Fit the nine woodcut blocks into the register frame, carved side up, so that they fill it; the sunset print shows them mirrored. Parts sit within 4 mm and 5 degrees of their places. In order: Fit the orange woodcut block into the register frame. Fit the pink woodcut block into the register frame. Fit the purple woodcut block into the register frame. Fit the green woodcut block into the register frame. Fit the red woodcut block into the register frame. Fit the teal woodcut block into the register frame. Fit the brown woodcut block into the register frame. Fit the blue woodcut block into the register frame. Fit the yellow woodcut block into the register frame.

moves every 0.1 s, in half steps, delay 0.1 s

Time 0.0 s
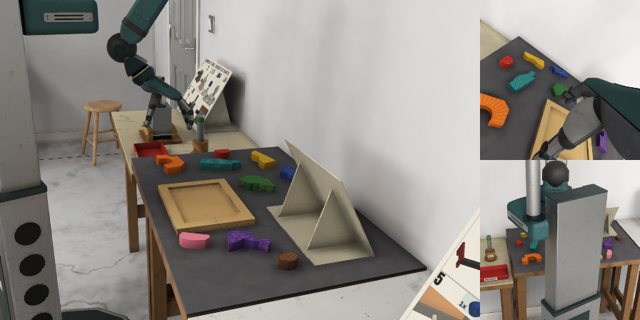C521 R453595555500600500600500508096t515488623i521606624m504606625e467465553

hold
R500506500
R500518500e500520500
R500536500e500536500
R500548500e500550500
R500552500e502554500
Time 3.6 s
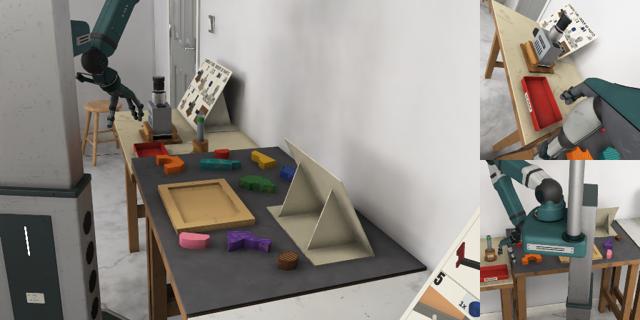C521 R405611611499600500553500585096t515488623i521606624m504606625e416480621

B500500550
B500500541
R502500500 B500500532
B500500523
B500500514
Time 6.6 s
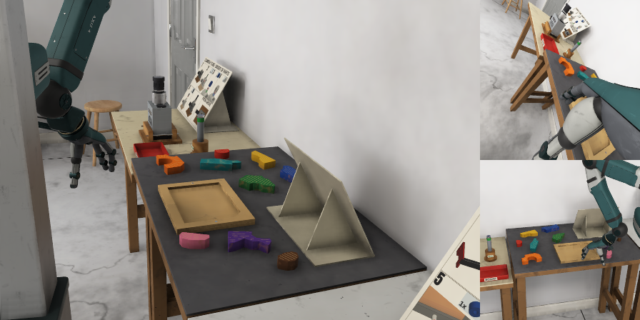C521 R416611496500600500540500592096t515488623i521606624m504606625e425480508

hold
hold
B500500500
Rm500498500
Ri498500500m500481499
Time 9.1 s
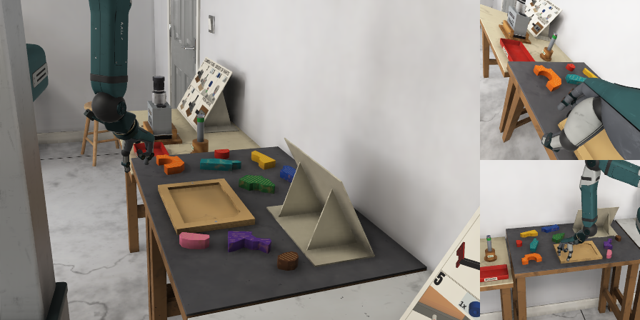C521 R437620543484597519566497575033t515514624i516580625m506544574e427483505

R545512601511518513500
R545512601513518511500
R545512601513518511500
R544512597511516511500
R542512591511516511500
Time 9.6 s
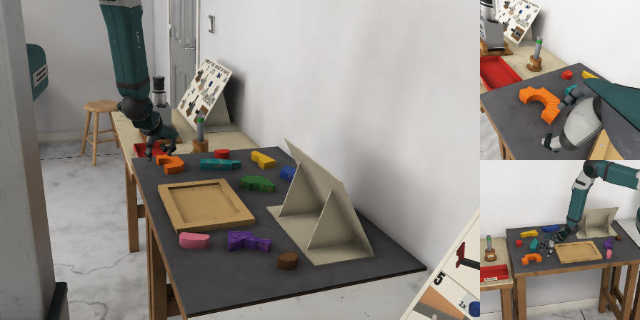C521 R447623570477592531578498563034t515513624i516581625m506544574e428493506

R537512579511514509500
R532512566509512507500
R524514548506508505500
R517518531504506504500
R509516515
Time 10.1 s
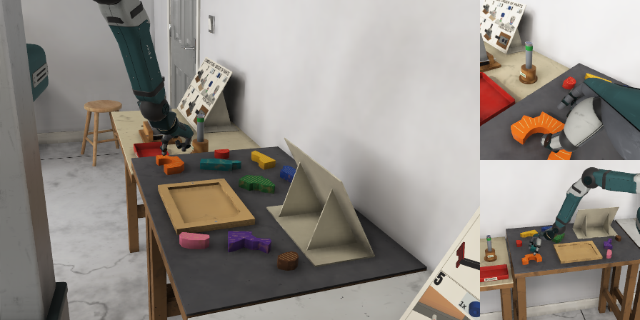C521 R454626586474588539583500555034t515513624i516581625m506544574e428505507

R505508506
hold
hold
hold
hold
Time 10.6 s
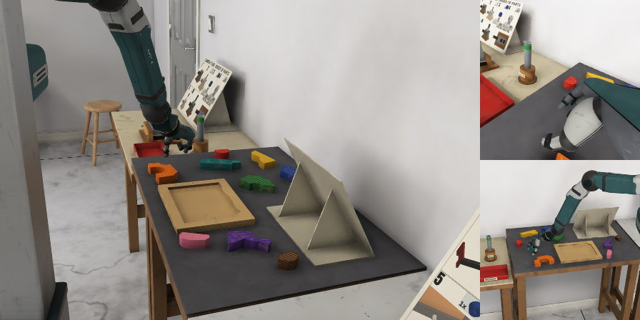C521 R455627586474588540583500555034t515513624i516581625m506544574e428507507

hold
R500484498
R499468492
R496466472500502500500
R492474449
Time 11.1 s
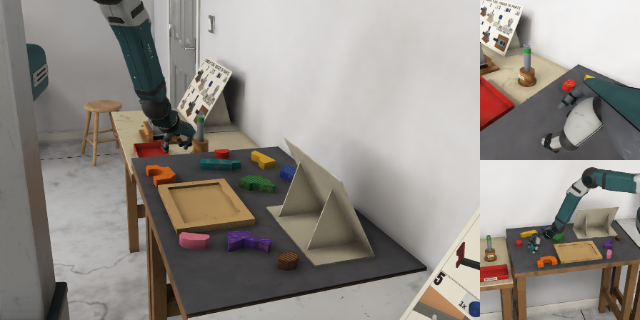C521 R455623584474588540584500555034t515513624i516581625m506544574e429501507

R488492429498502500500
R485508421498502500500
R485518425498502500500
R489520439
R493524460498500500500
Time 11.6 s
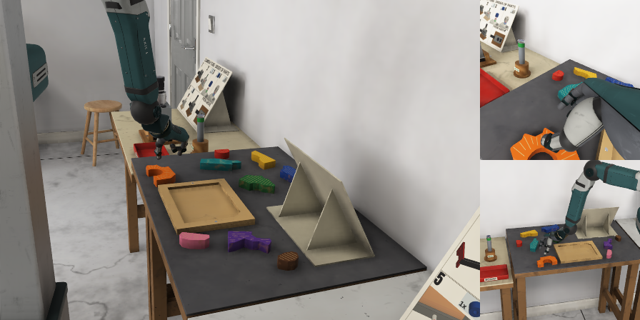C521 R452623567475588540585500553034t515513624i516581625m506544574e430494505

R496526478
R497518492500500500500
R500506498
hold
hold
R500508498t500505500i500495500
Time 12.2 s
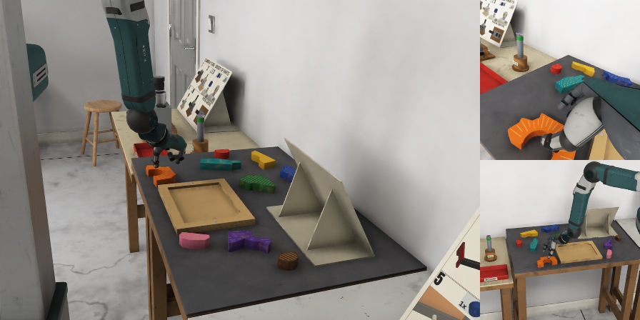C521 R451627563476589539585500553034t515513624i516581625m506544574e431497505

R500518498
R502524498t500505500i500495500
R502526500t500504500i500495500
R500524500t500504500i500495500
R500518500t500504500i500495500
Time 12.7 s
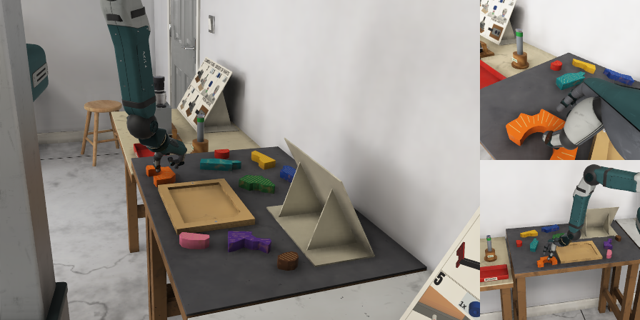C521 R451633563476589539585500553025t515519624i516574625m506544574e431503505

R500510500t500504500i500495500
Rt500504500i500495500
R502502500t499504500i499495500
Rt500504500i500495500
Rt500501500i500498500
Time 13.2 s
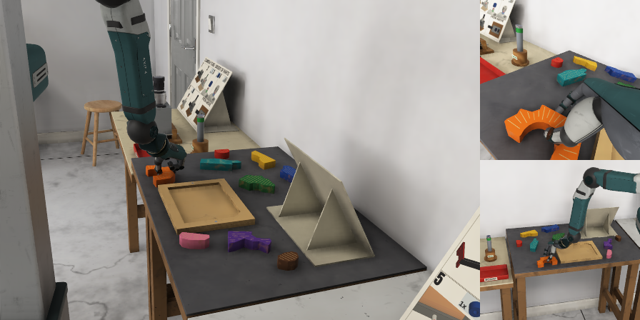C521 R451635563476589539585500553016t515524625i515567626m506544574e432504505

Rt500504499i500496499m500500498
Rm500500497
Rt500506499i500495499m500500497
Rm500500497
Rm500500497
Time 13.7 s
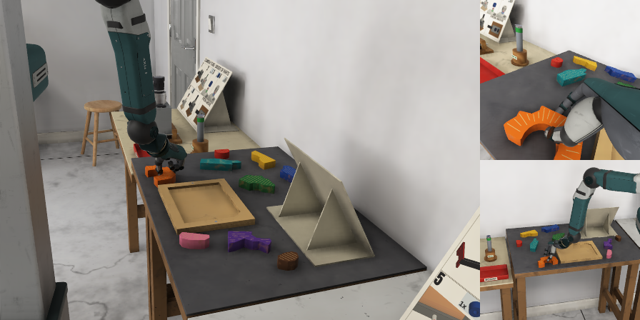C521 R451635563476589539585500553014t515526624i515566626m506544571e432504505

R500500500498498500500i501495499
R498498502492492495500
R498498504485482489500
R498498504481474486500
R498498504478470482500
R498498504478466482500
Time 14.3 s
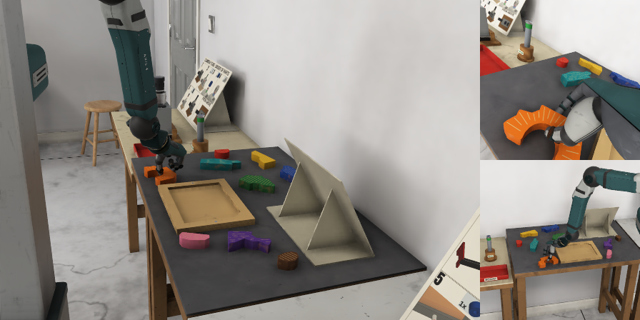C521 R451635563478593528579500562014t515526624i516566626m506544569e431502506

R497498506480468482500
R496498504485472483500
R496498502489476487500
R498500502493486493500
hold
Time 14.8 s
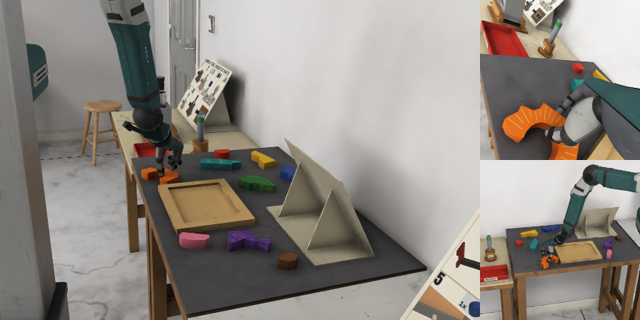C521 R451634563489599508559500581014t515526624i516566626m506544569e430500506

R500500500
hold
R500496500
R502484498i500494499m500500499
R505470494500502500500t500506499m500500498
R520462478502506500500
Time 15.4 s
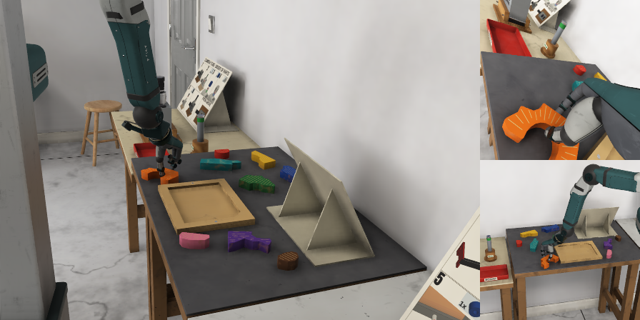C521 R451633563489599508558500581014t515526625i515566626m506544568e430497506

R537464461502512502500t500507498i501494498
R553474443502518502500t500508498i501492498m500500498
R566482430502522504500t501509498m500501497
R574490421500526504500t501510498i501490497
R575492419502526504500t501511498i502489497m500501498
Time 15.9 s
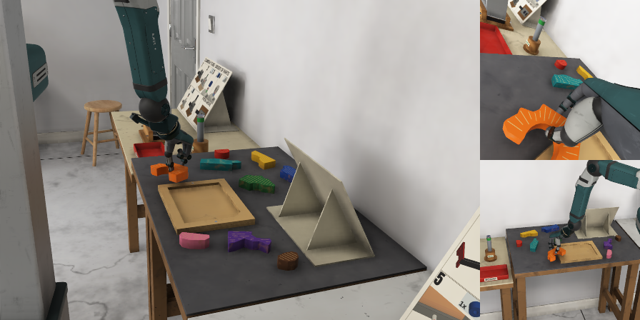C521 R461626552489599511568499573014t515526624i515565626m506544565e437490501

R577496417502526502500t501513497i502488496
R577498417502528502500m500500499
R577500417502528502500
R577500417502528502500i502489497
R574500421502526502500
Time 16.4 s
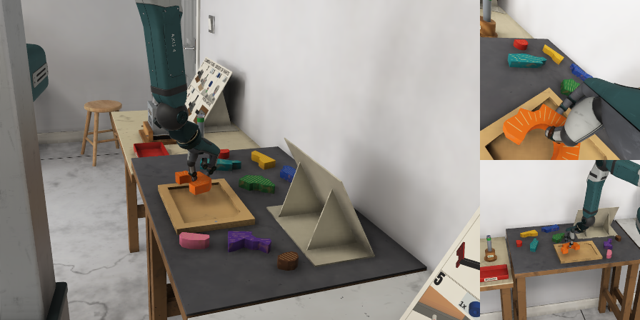C521 R482625530490598516585500553014t515526624i515565625m506545563e453488488

R566502428502524502500
R555506439502520500500
R546508450502516500500
R533512463500512500500
R522516476500508500500
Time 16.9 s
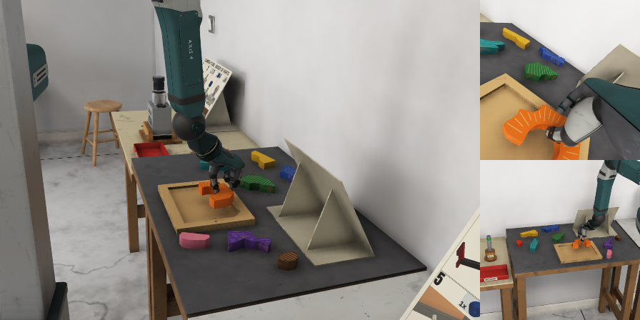C521 R497626515492598520593500536014t514526624i516565625m506545563e461490479

hold
R504504496
hold
hold
R500504498504506502500t503513497i501489497
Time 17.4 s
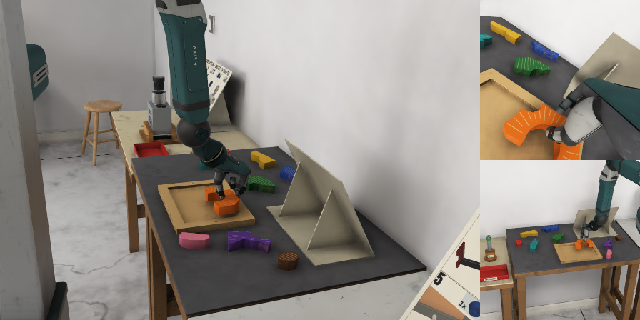C521 R499628512493598520594500534014t514526624i516565625m506545563e462491478

R500508498508510503500
R500514500506508501500
R500516500
R500514500
R502510498
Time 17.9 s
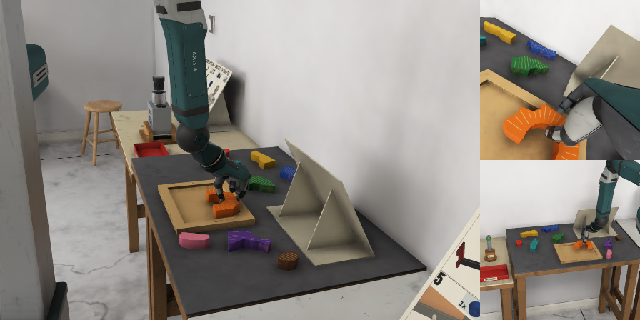C521 R499631512493597524596500529014t516526624i516565625m506545563e462494478

R504506498
R504502498
R504500498
R504500498498500500500
hold
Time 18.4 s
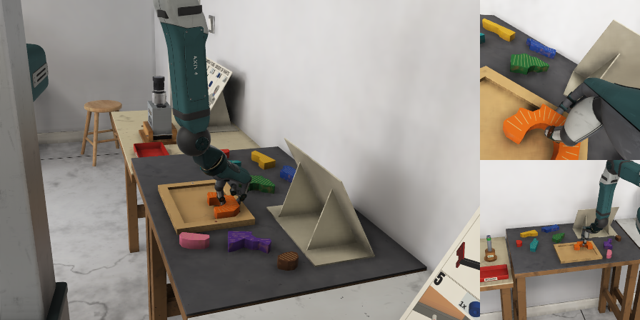C521 R500632512493597524596500529014t516526624i516565625m506545563e463496478

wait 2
Rt501506499i501494499
Rt501500500i500499500
Rt500498500i500502500
Rt500496500i500504500
Rt500496500i500505500
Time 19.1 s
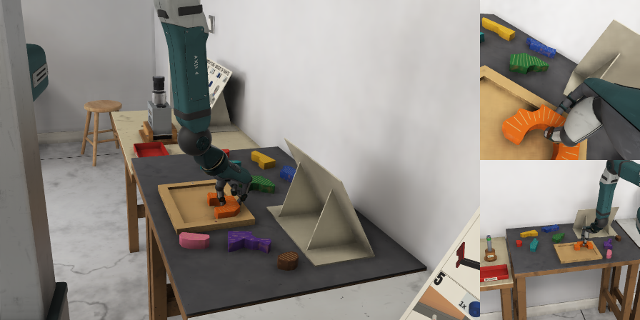C521 R500632512493597523596500529018t516523625i516567625m506545563e463496478

hold
Rt500499500i500503500m500499504
Rm500498507
Rm500498507
R500498500m500500506
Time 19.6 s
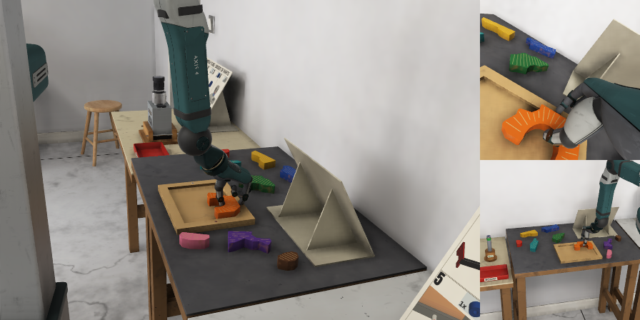C521 R500632512493597523596500529021t516521625i516572625m506543569e463496478

Rm500501504
Rm500501503
hold
hold
R498482498500498498500t499493500i499508500
R495464492498496496500
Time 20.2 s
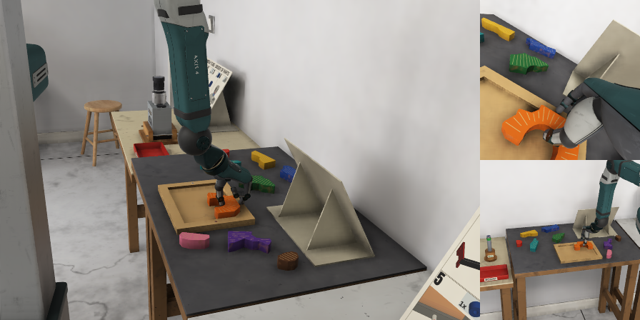C521 R500632512493597523596500529022t516521625i516572626m506544574e463494478

R484458475489484489500t500494500i500506500
R470466454480468480500
R456478436471456470500
R449488426465450465500
R445498418461448461500
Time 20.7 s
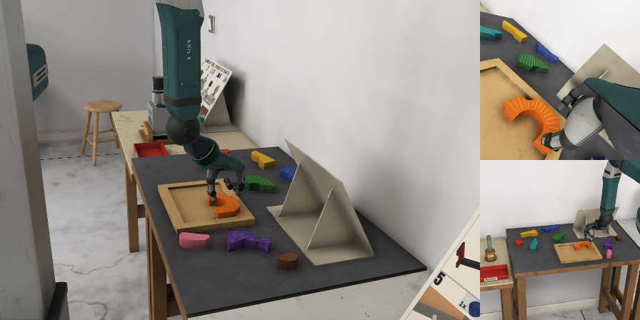C521 R495624503503599510587492548033t515514625i515580626m506544574e463486476

R445502418459448461500
R445506418459452461500
R449508424461456463500
R456512434465462469500
R463514443470470475500
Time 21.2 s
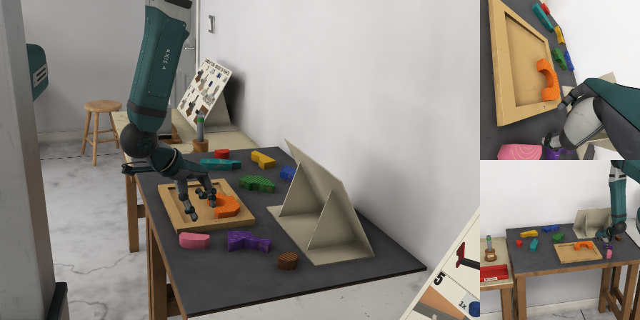C521 R481624480541590483551493586033t515514625i515580626m506544574e466492472

R474518460478480482500
R486522473487488489500
R495516486494494495500
hold
hold
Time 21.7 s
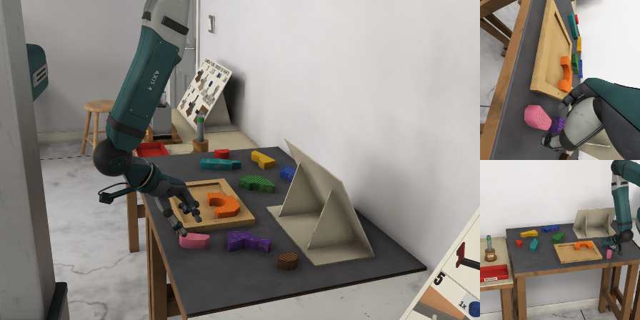C521 R477627472554581478538500592033t515514625i515580626m506544574e467500471

R500500500
R500502500t500507500i500495500
R500508500500500500500
R500518498t500506500i500495500
R502524498t500505500i500494500
R502526500t500505500i500494500
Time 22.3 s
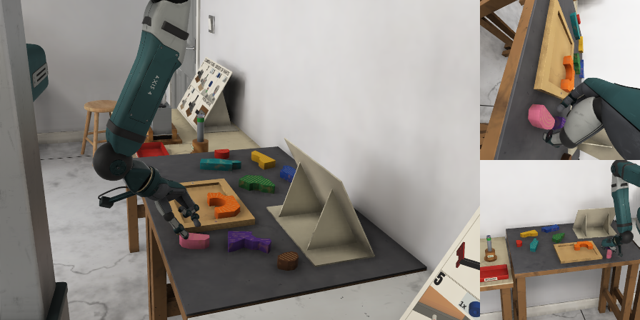C521 R477630471554581477538500592024t516521625i515574626m506544574e467502471

R500524500i500494500
R500518500t500505500i500494500
R498512500t500505500i500494500
R500506500t500502499i500498499
R500502500t500504499i500496499m500500498
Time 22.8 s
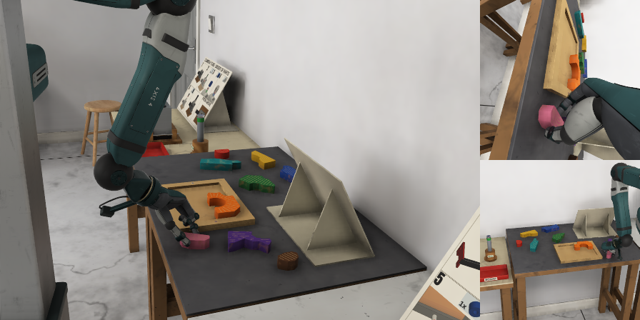C521 R477635471554581477538500592015t515525625i515568626m506544574e467507471

Rm500500497
Rt500506499i500494499m500500497
Rm500500497
hold
hold
R502500500505508510500
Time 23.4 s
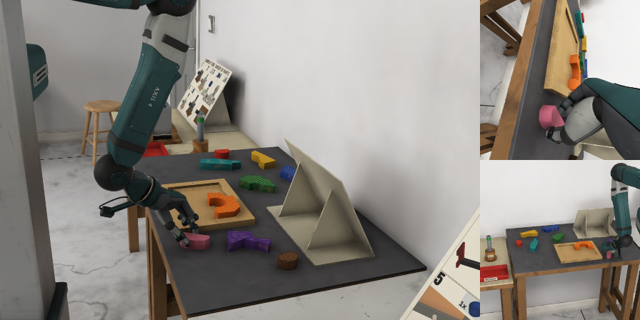C521 R477635471554581477538500592015t515526625i515567626m507544569e467507471

R504498500510520521500
R508496499517530529500
R508496499519536531500
R508496499523542532500
R506498497525546532500
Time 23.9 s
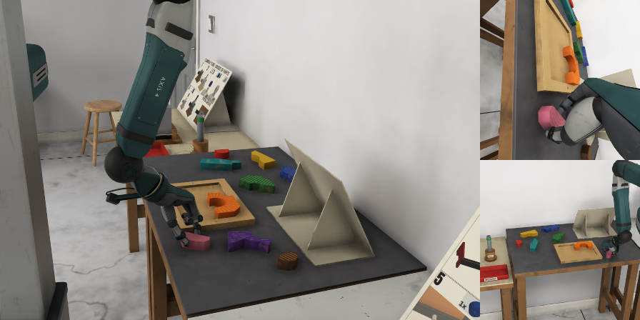C521 R478635471531592478558499581015t515526625i515567626m507544569e469499468

R506498497526548528500
R506498495528550524500
R506498495528550520500
R506498495530550518500
R503500494531550515500
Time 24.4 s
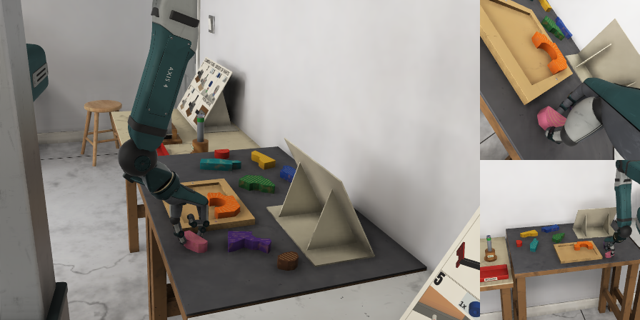C521 R478634471503600495588500548015t514526625i515567626m507544569e471496464

R501500492533552513500
R499502492535550509500
R499502492535548505500
R499502492534544503500
R499502494532538501500
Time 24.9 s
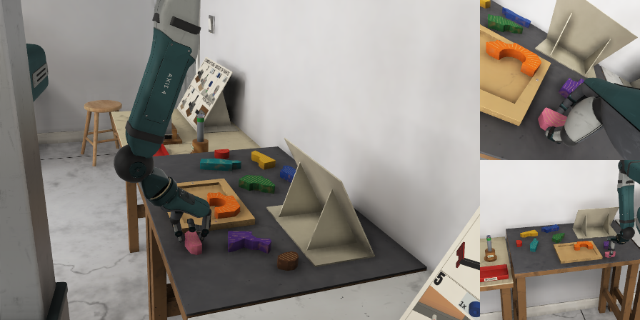C521 R478635471498597523600500510015t514526625i515567626m507544569e472499462

R497502494528532498500
R497502494524524498500
R498502496514514499500
hold
R500500500
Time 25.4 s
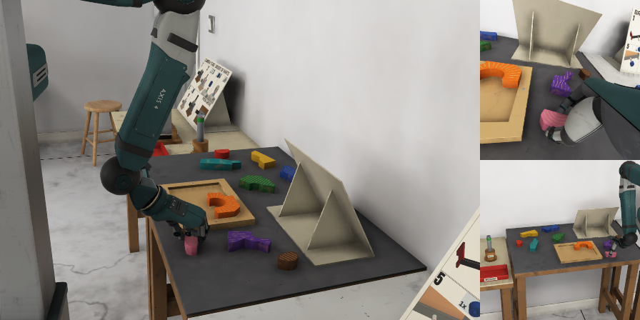C521 R478635471507590544599501484015t514526625i515567626m507544569e473506460

hold
R500500500502500500500
R498500498508508497500
R498502496516514497500
R498502496522518494500
R498502498520516494500
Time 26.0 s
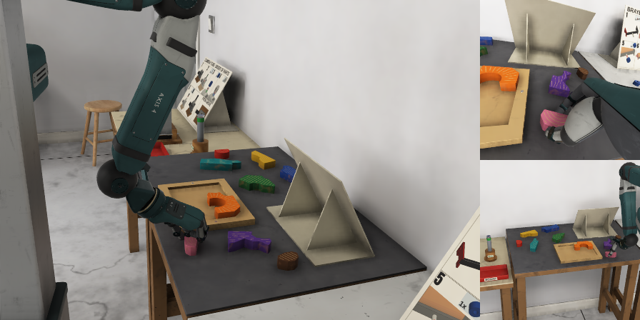C521 R478635470512586550597500477014t514526625i515567626m507544569e473510459

R498502498512510497500t502505499m500500499
hold
hold
R500482502t501507499i501494499
R503466510500498500500t501511498i502490498m500500499
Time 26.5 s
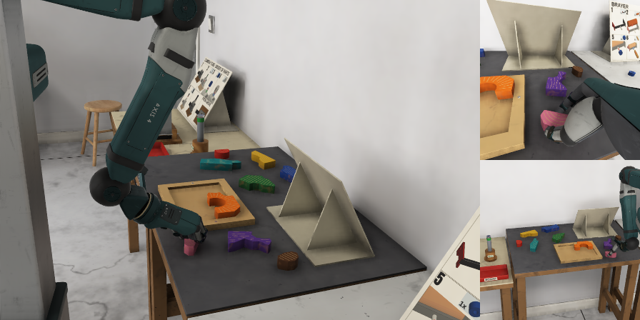C521 R478635470516582555596500471014t516526625i515567626m507544568e473511459

R509460531500492500500t501513497i502487497m500500497
R515462557498484500500i502487496
R521468584496478500500t501513497i502486496m500500497
R525476602496474500500m500500497
R528484612496474500500
